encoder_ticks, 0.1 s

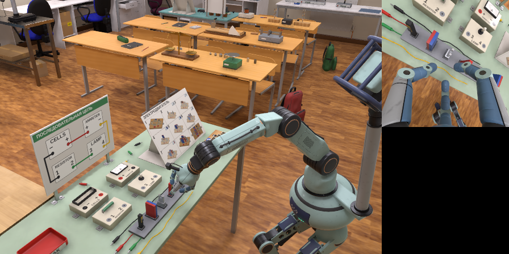R joints -4 28 64 -30 59 156, 666 -63 152, 35 -40 -85, -77 -64 -1, 40, tips 0 -28 147, 24 14 146, -24 14 146. Torso joints 120. Base. Camera 1028 917 1054, -34 -79 -51, -92 40 1
2004,2363,2774,1704,2723,3818,40,0,-28,147,24,14,146,-24,14,146,120,0,0,2048

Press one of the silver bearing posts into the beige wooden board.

1998,2382,2753,1677,2742,3847,40,0,-28,147,25,14,147,-25,14,147,120,0,0,2048
